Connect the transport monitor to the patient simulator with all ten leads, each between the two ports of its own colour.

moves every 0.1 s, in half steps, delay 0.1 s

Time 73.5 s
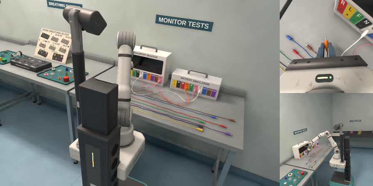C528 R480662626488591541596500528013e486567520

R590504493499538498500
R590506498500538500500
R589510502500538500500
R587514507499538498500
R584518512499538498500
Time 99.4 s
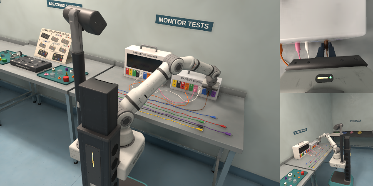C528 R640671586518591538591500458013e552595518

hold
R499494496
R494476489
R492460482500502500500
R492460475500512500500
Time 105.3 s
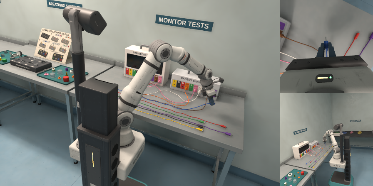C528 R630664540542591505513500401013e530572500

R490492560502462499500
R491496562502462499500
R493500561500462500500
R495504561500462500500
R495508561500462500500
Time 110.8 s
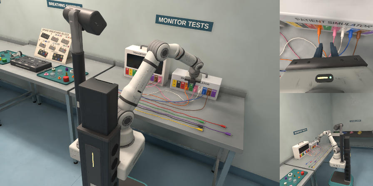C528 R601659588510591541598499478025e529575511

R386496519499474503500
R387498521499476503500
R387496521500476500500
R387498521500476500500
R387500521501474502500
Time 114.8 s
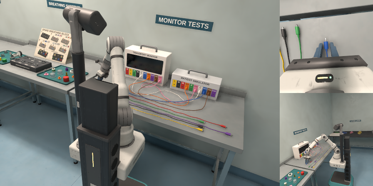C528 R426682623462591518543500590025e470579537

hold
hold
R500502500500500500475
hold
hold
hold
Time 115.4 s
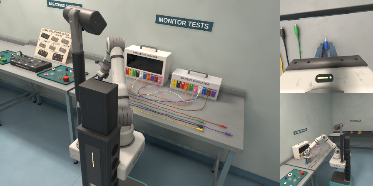C528 R427682623462590519543500590015e470579537

hold
hold
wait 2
R504482501500510500500
R513462500500522500500
R529446499500530500500
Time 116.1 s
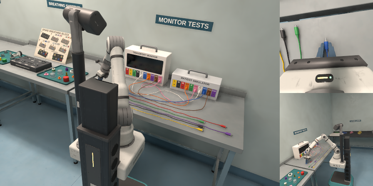C528 R427680623463591520548500588013e470578536

R546444500499534498500
R563450500499536498500
R574458501500538500500
R580466501500538500500
R584474500499538498500
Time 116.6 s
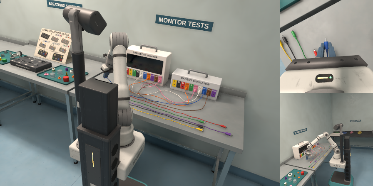C528 R443667623471591531574500567013e476571526

R585480502499538498500
R587484501500538500500
R587488503500538500500
R587492503499538498500
R588496505499538498500
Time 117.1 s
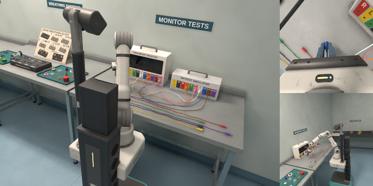C528 R466662623484591539593501537013e482567519

R589498507502538499500
R589500509502538499500
R587504509499538498500
R586508512499538498500
R585512516499536498500
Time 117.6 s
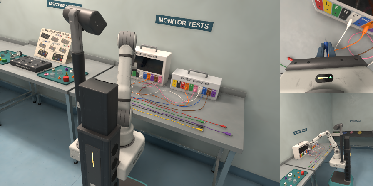C528 R490663626499591542600500502013e487567518

R585514521500538500500
R582520526500538500500
R571524529499536498500
R559526531499532498500
R540524531502524499500
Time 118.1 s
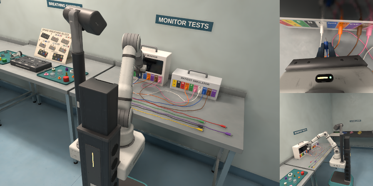C528 R512668632514591539595500468013e492571527

R525518525502516499500
R511510515500510500500
hold
hold
hold
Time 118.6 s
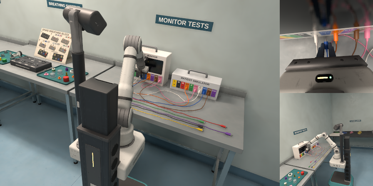C528 R517671637518591538590500457013e494575534

hold
R504500505
R506500513
R507500515
R506500513
R506498513
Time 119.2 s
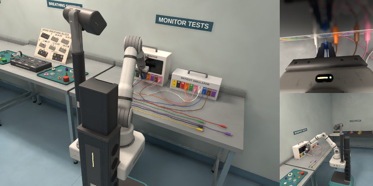C528 R517671639518591538590500457013e495576535

R506500513
R507500515
R508500516502498499500
R508500516
R508500518
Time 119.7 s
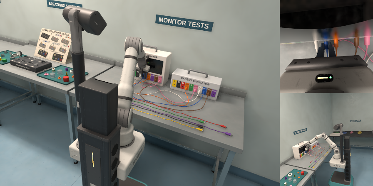C528 R519671642518591538591500458013e496578538

R505500515
hold
R502500506
R497500499
hold
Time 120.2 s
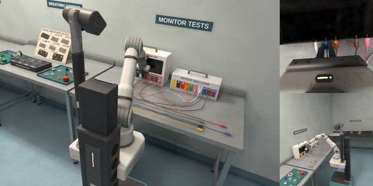C528 R519671643517591537591500458013e496579538

hold
R497498497500500500512
hold
R499498498
hold
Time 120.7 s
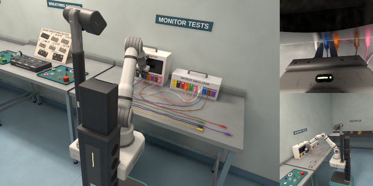C528 R519671642518590539591500458025e495578538

R500498500
R496480493
R491462486500498500500
R479456475500490500500
R467462471500480500500
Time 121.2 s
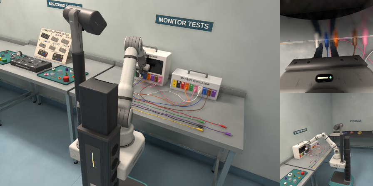C528 R518667641518590539591500458025e495576535

R453470467500472500500
R440476465498466501500
R432482466498462501500
R430488466500462500500
R429494469500462500500
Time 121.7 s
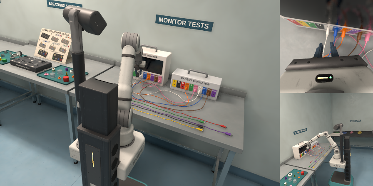C528 R505660632507591542599500484025e491569524

R427496469501462502500
R427498471499464503500
R427500471498464501500
R425504472500462500500
R425506472501462502500
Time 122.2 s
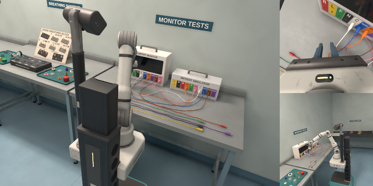C528 R485659624492591541598500519025e487566516

R427508471501464502500
R426510474500464500500
R425512472498462501500
R427514471498462501500
R428518473500462500500
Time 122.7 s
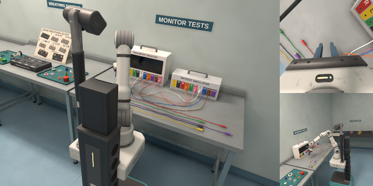C528 R465661616478591536585500552025e483565513

R428520473501462502500
R431524474499464503500
R433526476500464500500
R440532478500464500500
R451534480500468500500
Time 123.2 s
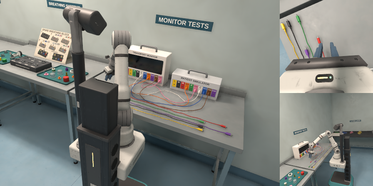C528 R445667609467591526562500578025e479566516

R468534487500476500500
R483530493501484502500
R492518496499492503500
hold
hold
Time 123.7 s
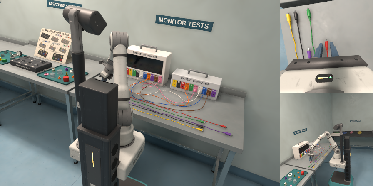C528 R437676606462591519545500589025e476569521

hold
R500514500
R500528500
R500532500
R500524500
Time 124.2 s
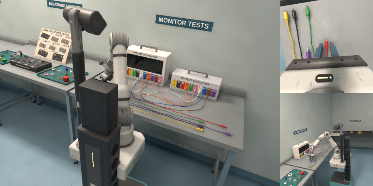C528 R437679606462591519545500589025e476569523

R500516500
R500510500
hold
hold
R500500500500500500475
hold
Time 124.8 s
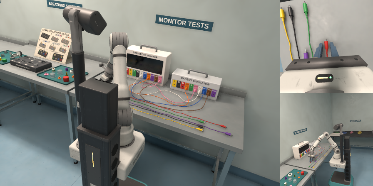C528 R437682606462591519545500589025e476571525

hold
hold
hold
hold
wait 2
R503486501500510500500
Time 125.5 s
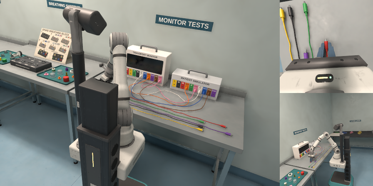C528 R437682606462591519545500589011e475571525

R504470505500522500500
R509456508500530500500
R513452515499534498500
R521450525499536498500
R527452531502538499500
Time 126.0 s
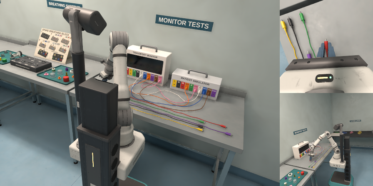C528 R439674608467591526563500578011e476568519

R535460537502538499500
R538466540500538500500
R540474544500538500500
R542480545500536500500
R543488547500536500500
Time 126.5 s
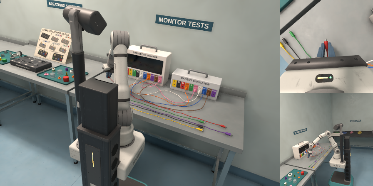C528 R448664618478591536586500551011e478567517

R543492549500538500500
R543496549502538499500
R543500549501538497500
R542504549499538498500
R542508549500536500500
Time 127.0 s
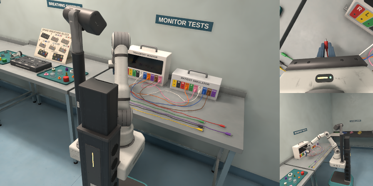C528 R460662631492591542598500519011e479570524

R540510550502536499500
R539512548502538499500
R537516547500538500500
R537520547500536500500
R531522544500534500500
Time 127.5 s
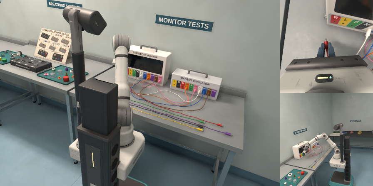C528 R471665645507591541599500484011e478576536

R525522538502532499500
R518518530502526499500
R513514521500518500500
R508508512
hold
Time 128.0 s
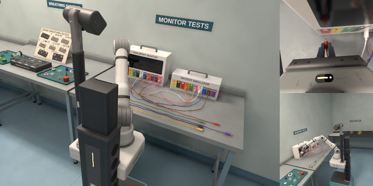C528 R477671654517591538591500458011e478584546

hold
hold
R503500509
R509500520
R511502520
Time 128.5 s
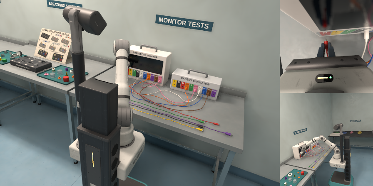C528 R478671656518591538591500458011e478585547

R507500515
R506498511
R506500513
R506498513502500499500
R507498515
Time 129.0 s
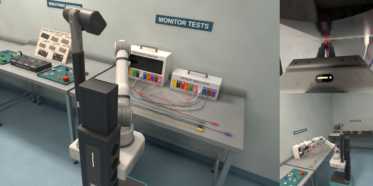C528 R480671659518591538591500458011e479588550

R508498516
R508498516
R507498515
hold
R502498506
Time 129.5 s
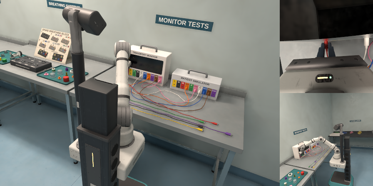C528 R481671661517591537591500458011e479590551

R499500498
R499498496
hold
hold
R500498500500500500500
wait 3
R500498500500500500514
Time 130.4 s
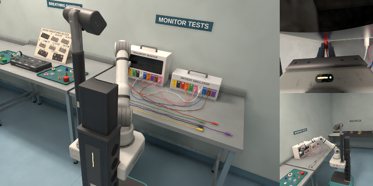C528 R481671661518591539591500458011e479589550

hold
hold
R499500498
R499494496
R494474489
